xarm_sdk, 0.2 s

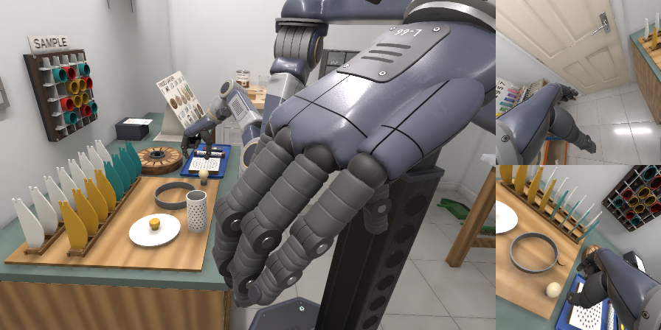R 313 -386 107, 1 -1 -100, 94 -35 1, 31, tips 15 14 124, 15 77 125, 6 43 74, -10 40 65, -21 39 59. L 361 312 358, 0 0 -100, -100 0 0, 96, tips 15 12 123, 21 -106 124, 4 -106 125, -13 -107 122, -28 -104 102. Base. Camera 461 433 485, -34 -83 -44, -93 35 5
right.set_servo_cartesian([313.1, -385.5, 106.7, 179.3, 0.4, 69.7])
right.set_gripper_position(277)
right.move_thumb(15.3, 14.1, 124.5)
right.move_index(15.5, 77.4, 125.4)
right.move_middle(6.2, 43.4, 73.7)
right.move_ring(-9.7, 40.2, 65.4)
right.move_little(-20.9, 39.1, 59.3)
left.set_servo_cartesian([360.6, 312.1, 358.5, 179.9, -0.1, -90.0])
left.set_gripper_position(850)
left.move_thumb(15.1, 12.0, 123.1)
left.move_index(21.1, -105.7, 124.2)
left.move_middle(4.0, -106.2, 125.3)
left.move_ring(-12.5, -106.9, 121.5)
left.move_little(-28.1, -104.4, 102.2)
base.move(0.0, 0.0, 0.0)

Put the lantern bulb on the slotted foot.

right.set_servo_cartesian([300.1, -362.3, 92.7, 180.0, 0.3, 75.2])
right.set_gripper_position(294)
right.move_thumb(15.3, 13.2, 124.5)
right.move_index(15.3, 80.0, 125.4)
right.move_middle(6.2, 43.4, 75.1)
right.move_ring(-9.7, 40.2, 66.8)
right.move_little(-20.9, 39.1, 60.3)
left.set_servo_cartesian([360.6, 312.4, 358.3, 180.0, -0.2, -90.0])
base.move(-0.1, 0.2, 0.0)
